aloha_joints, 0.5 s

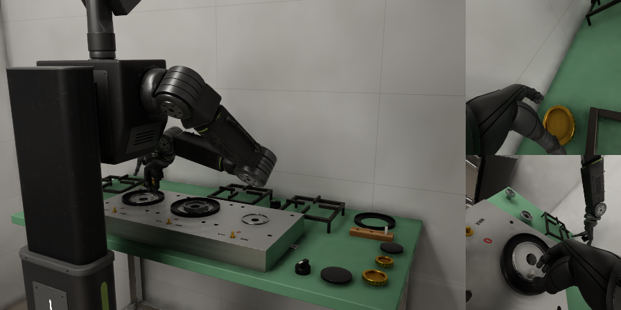R joints 44 22 -81 122 34 -67 23, 319 87 100, 0 1 -100, 34 94 1, 15, tips 12 26 105, 20 53 105, 5 53 105, -8 34 55, -18 32 50. L joints 72 51 -102 60 118 -29 -39, 612 357 55, -1 0 -100, -86 50 1, 81, tips 13 10 103, 20 -88 104, 5 -89 105, -8 -34 55, -18 -33 50. Torso joints 781. Base. Camera -738 -784 521, 86 47 -22, 48 -88 -1
[1.257, 0.888, -1.776, 1.050, 2.058, -0.513, -0.676, 1.00, 0.013, 0.010, 0.103, 0.020, -0.088, 0.104, 0.005, -0.089, 0.105, -0.008, -0.034, 0.055, -0.018, -0.033, 0.050, 0.772, 0.391, -1.411, 2.126, 0.602, -1.175, 0.396, 0.18, 0.012, 0.026, 0.105, 0.020, 0.053, 0.105, 0.005, 0.053, 0.105, -0.008, 0.034, 0.055, -0.018, 0.032, 0.050, 0.781, 0.000, 0.000, 0.000]

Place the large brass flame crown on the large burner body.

[1.253, 0.884, -1.770, 1.041, 2.062, -0.516, -0.684, 1.00, 0.013, 0.010, 0.103, 0.020, -0.088, 0.104, 0.005, -0.089, 0.105, -0.008, -0.034, 0.055, -0.018, -0.033, 0.050, 0.866, 0.648, -1.279, 2.148, 0.865, -1.085, 0.251, 0.19, 0.012, 0.026, 0.105, 0.020, 0.053, 0.105, 0.005, 0.054, 0.105, -0.008, 0.034, 0.055, -0.018, 0.033, 0.050, 0.781, 0.000, 0.000, 0.000]
